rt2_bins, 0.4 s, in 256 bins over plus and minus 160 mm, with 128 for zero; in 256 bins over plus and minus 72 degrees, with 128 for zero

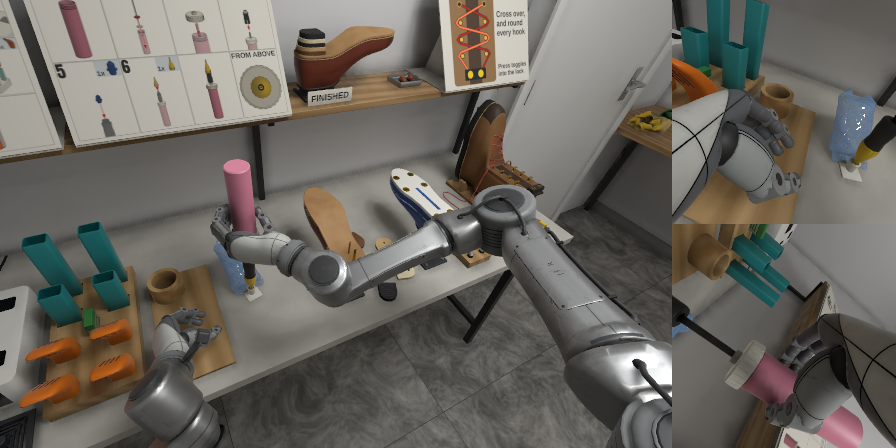R 708 25 251, 99 -11 2, 11 99 0, 40, tips 14 20 134, 25 76 135, 6 76 135, -11 76 131. L 624 142 63, 42 -62 -66, -82 -57 0, 30, tips 15 -28 134, 25 -74 135, 7 -74 135, -11 -44 72. Base. Camera 176 118 713, 64 -37 -67, -44 -89 7

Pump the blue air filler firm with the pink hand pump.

0 128 128 90 128 128 128 194 127 128 127 128 128 128 128 128 128 128 128 128 128 128 128 128 128 128 182 128 128 128 128 128 128 128 128 128 128 128 128 128 128 128
